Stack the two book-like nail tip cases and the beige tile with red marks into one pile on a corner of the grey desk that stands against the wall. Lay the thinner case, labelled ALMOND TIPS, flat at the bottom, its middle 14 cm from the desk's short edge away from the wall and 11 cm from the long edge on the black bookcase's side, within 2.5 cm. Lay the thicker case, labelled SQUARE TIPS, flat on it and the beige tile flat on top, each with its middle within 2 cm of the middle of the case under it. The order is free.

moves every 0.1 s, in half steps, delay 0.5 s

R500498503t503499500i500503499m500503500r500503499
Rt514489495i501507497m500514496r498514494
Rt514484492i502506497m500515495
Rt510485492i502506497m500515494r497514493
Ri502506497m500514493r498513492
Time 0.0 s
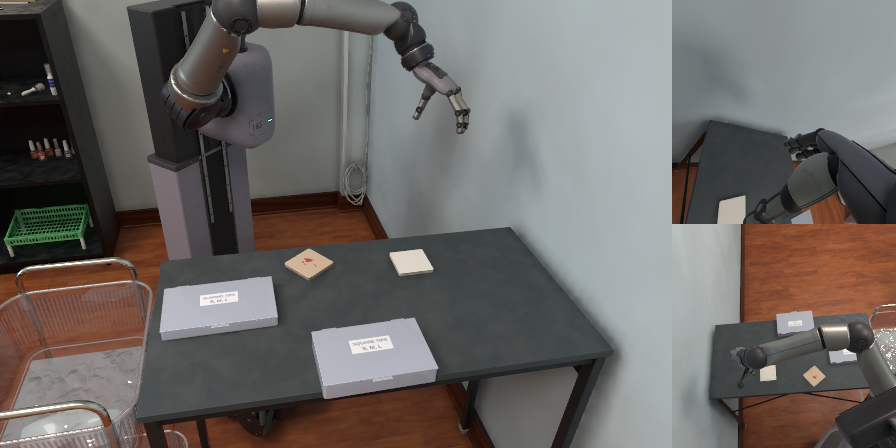C533 R551597495500600500583500445081t513490603i518589604m503590605r489590602e459544487

Rm501513492r498512491
Ri501506497m501511494r499512490
Ri501506496m500507495r499509491
Ri500506496m500505497
Ri500506496m500505497r500503497
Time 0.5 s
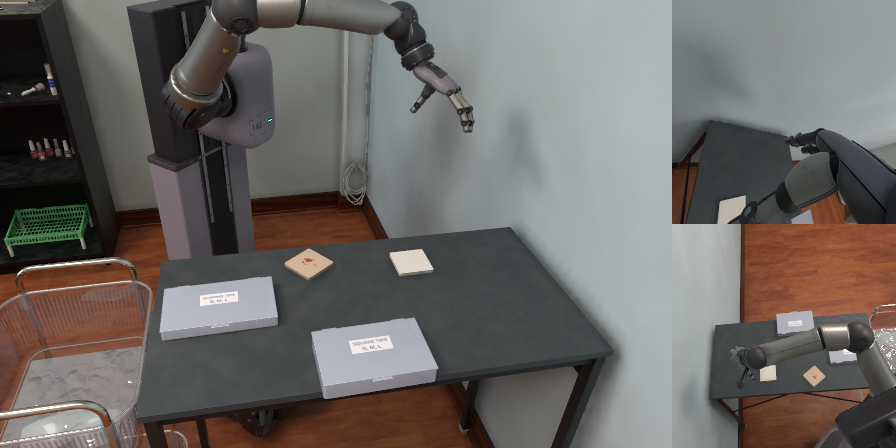C533 R551597495500600500583500445081t526475596i519593602m503606600r487606595e459544487

hold
Ri501506496m500504497
Ri501506496m500504497
Rm500504497
Ri500505496m500503497
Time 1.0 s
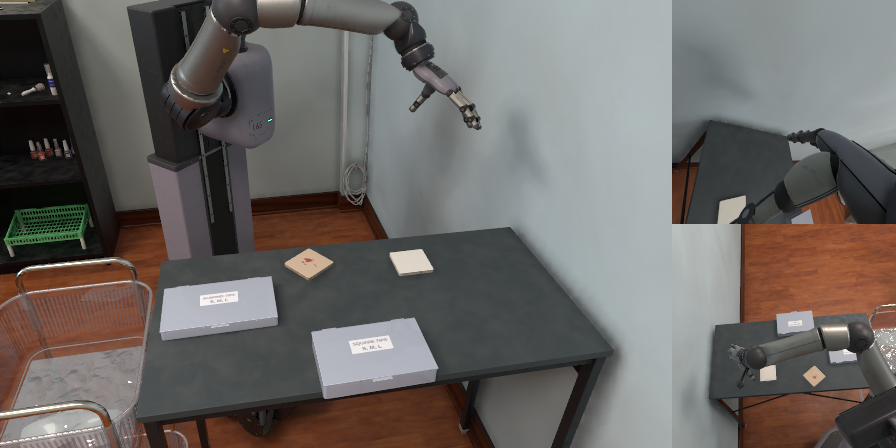C533 R551597495500600500583500445081t527474595i520601598m504624590r485622582e459544487

Ri500505496
Ri500505496
Ri501505496
Ri501505496
Ri501505496
Ri500505495
Ri500505495
Ri500505495
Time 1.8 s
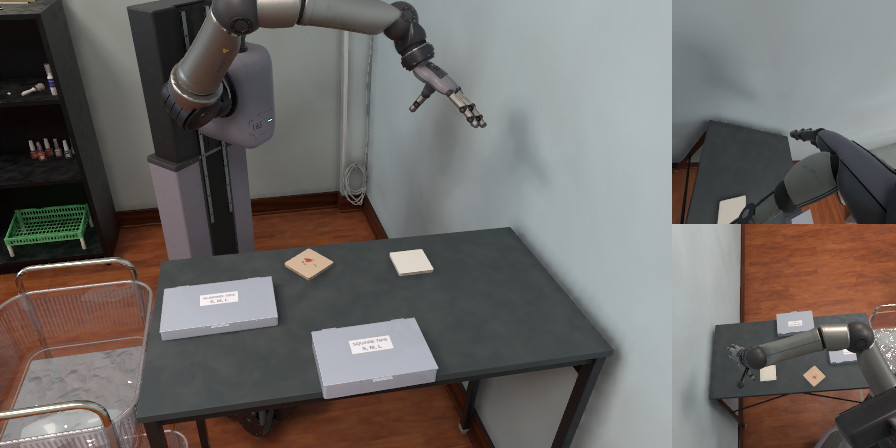C533 R551597495500600500583500445081t527474595i521607594m504629586r485622582e459544487

hold
Ri501505495
R500500503i501505495e502492499
Re502484499
Ri501504495e504476499
Ri500504495e504472499
Ri500504495e506468498
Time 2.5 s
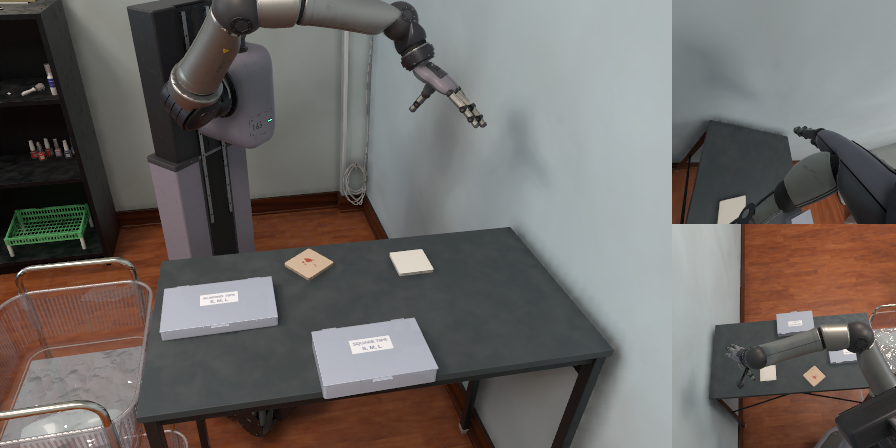C533 R551597495500600500583500445081t527474595i521614589m504629585r485622582e459544487

R498500501e509464498
Re510460499
Re511458501
Re513460500
Re513460500
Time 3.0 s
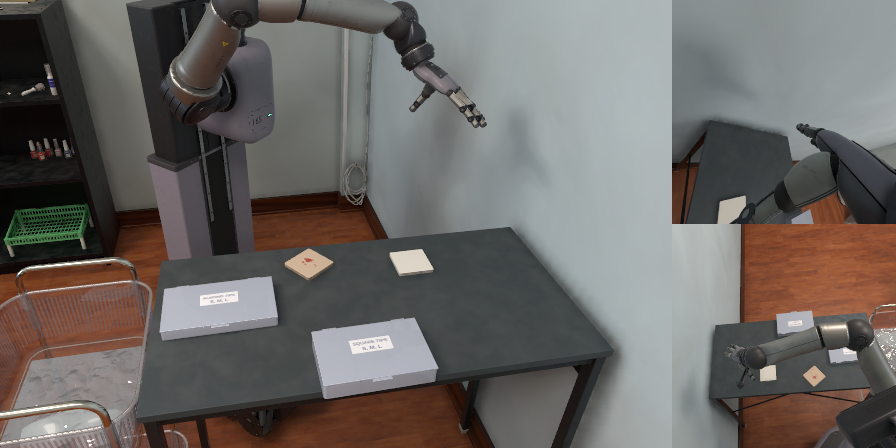C533 R551597495500600500583500445081t527474595i522618584m504629585r485622582e459540487

Re514460501
Re515460503
Re515462503
Re514466501
R500498503e513472502
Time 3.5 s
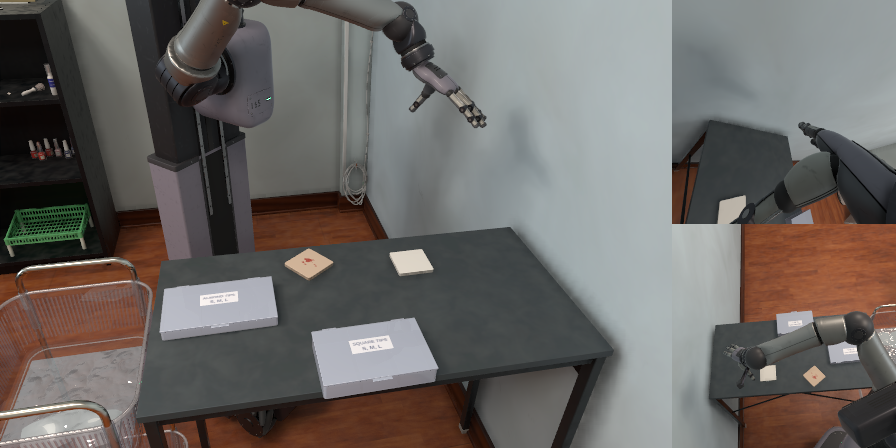C533 R551597495500600500584500445081t527474595i522621581m504629585r485622582e462530487

Re510478502
Re507484502
R498496501
hold
hold
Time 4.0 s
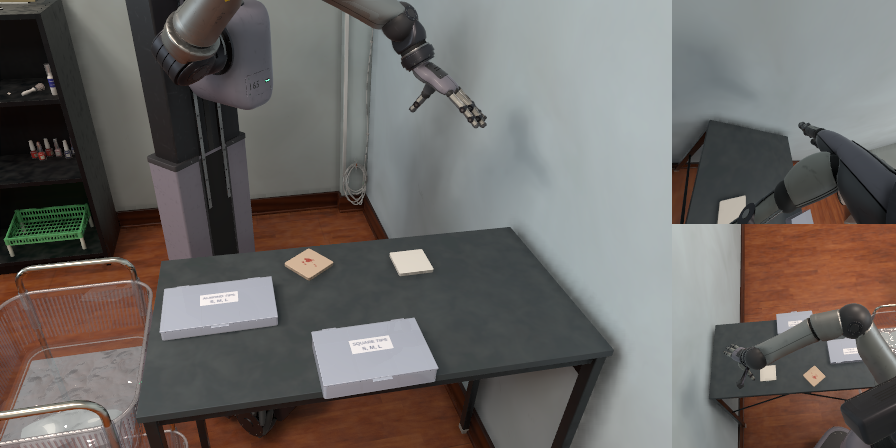C533 R551597495500600500583500445081t527474595i522621581m504629585r485622582e465523487

hold
R483498499
R462498496
R434498491
R414498487
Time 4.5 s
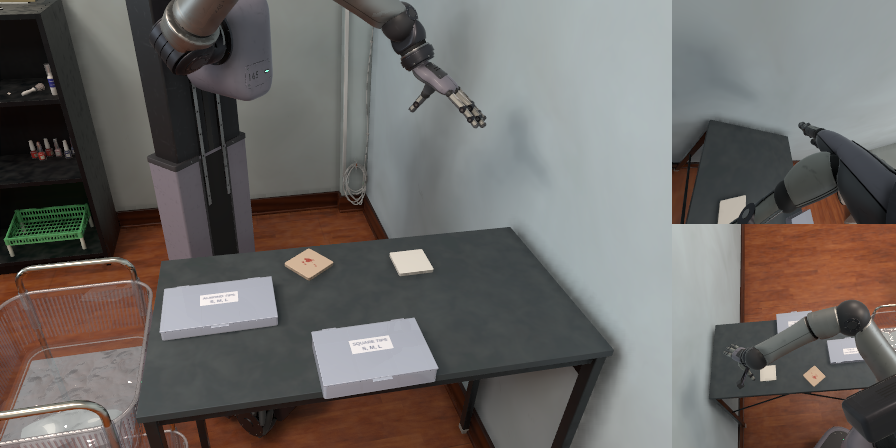C533 R551597495500600500583500445081t527474595i522621581m504629585r485622582e466520487

R409498486
R414498487
R430498489
R448500492
R472500498
hold
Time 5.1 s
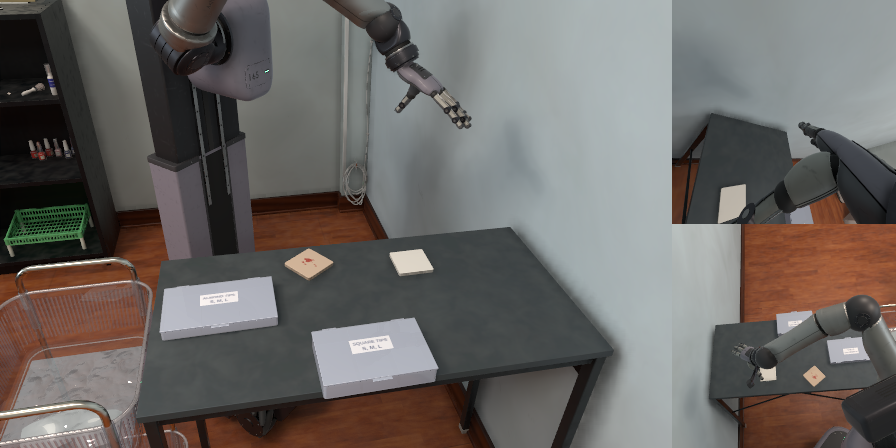C533 R542597493500600500583500445081t527474595i522621581m504629585r485622582e459516485

hold
hold
hold
R498500501
R497502503503500500500
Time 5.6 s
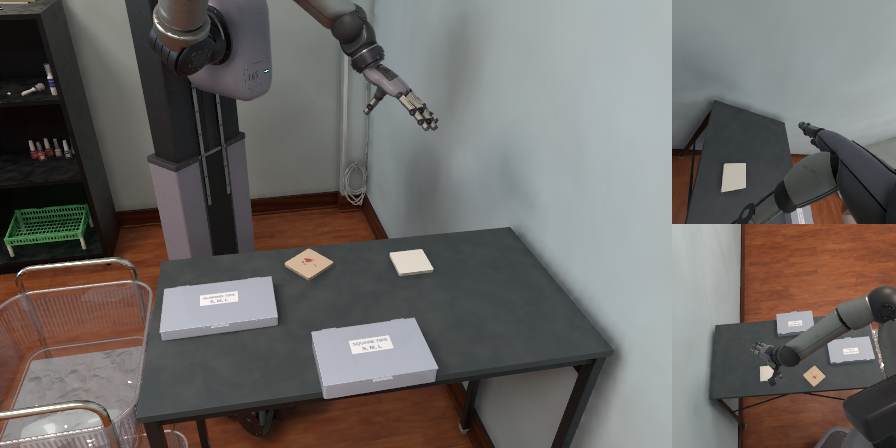C533 R527597490500600500584500445081t527473595i522621581m504629585r485622582e448511482

R495506507508498501500
R492510509514496501500e492514470
R491512511520496501500e488522458
R488514513524496500500e483532446
R486516515531496499500e475542440
R483518514536494498500e468552432
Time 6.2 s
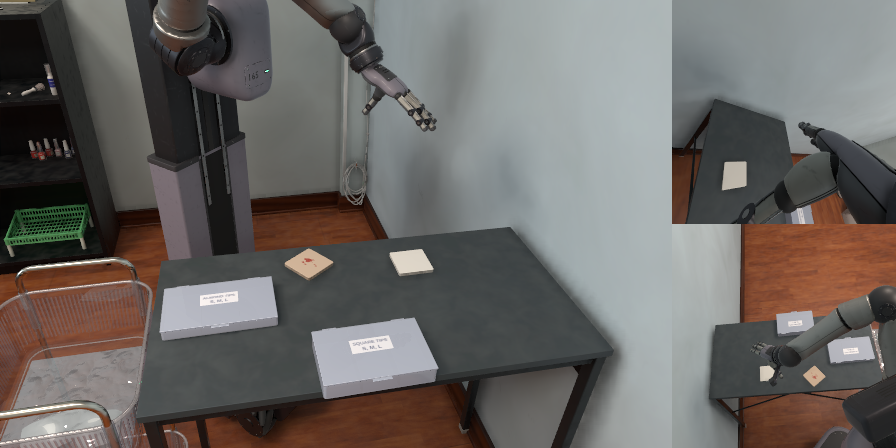C533 R527597490500600501583500445081t527473595i522621581m504629585r485622582e447511482

R481518511537494497500e460562429
R478514508540496494500e452572425
R474514504542498493500e443582428
R473512497543500489500e431590432
R470510489544504486500e421596442
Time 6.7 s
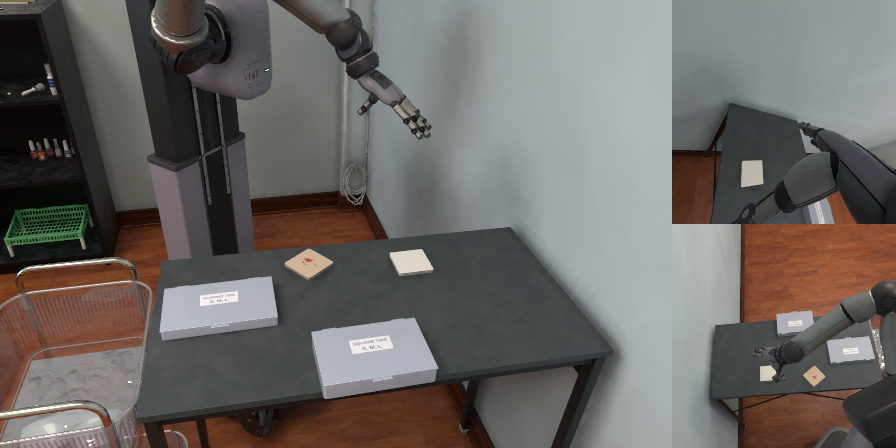C533 R524601494499598519585511449081t527473595i522621581m504629585r485622582e443519470

R466508479542508485500e410600451
R460510469540510482500e401604464
R455512460537514481500e388602477
R448514449533518480500e383600495
R442516442530524480500e379594512
